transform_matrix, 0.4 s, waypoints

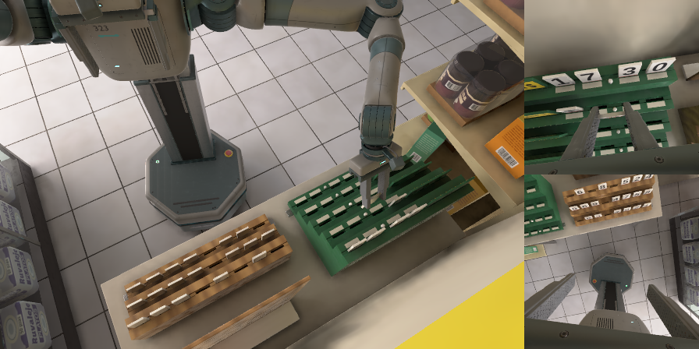R 358 53 643, 0 0 -100, 0 -100 0, 128. L 576 605 279, 41 15 -90, 35 -94 0, 43. Base. Camera 867 236 1150, -42 7 -90, 14 99 1
right matrix: 1.000 0.000 -0.002 0.358 0.000 -1.000 -0.001 0.053 -0.002 0.001 -1.000 0.643; gripper: 0.128
left matrix: 0.845 0.349 0.405 0.576 0.316 -0.937 0.147 0.605 0.431 0.004 -0.902 0.279; gripper: 0.043
base: 0.000 0.000 0.000

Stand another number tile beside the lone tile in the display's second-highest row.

right matrix: 1.000 0.000 -0.001 0.359 0.000 -1.000 0.000 0.053 -0.001 0.000 -1.000 0.643
left matrix: 0.844 0.351 0.406 0.589 0.317 -0.936 0.152 0.650 0.434 0.000 -0.901 0.248; gripper: 0.033
